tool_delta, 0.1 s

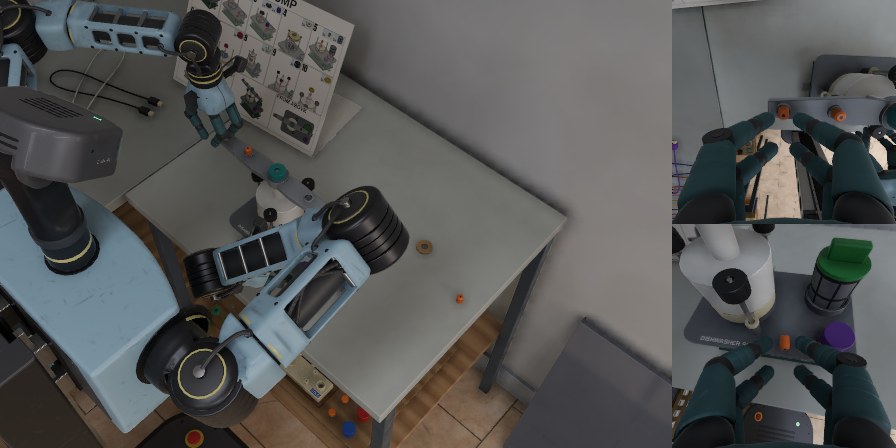R -118 1126 745, 39 71 59, 83 0 -55, 22, tips 18 -19 131, 19 19 131, -19 19 131, -19 -19 131. L -226 996 944, 0 100 0, 75 0 -66, 18, tips 19 17 130, 19 -17 131, -19 -14 130, -19 14 129. Base. Camera 1230, 0 81 59, 100 0 0

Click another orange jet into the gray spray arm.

R500500500500500500499i500500500m500500500r500500500 L500500481500500500502t500501501i500500500m500497501r500503501 B500500500
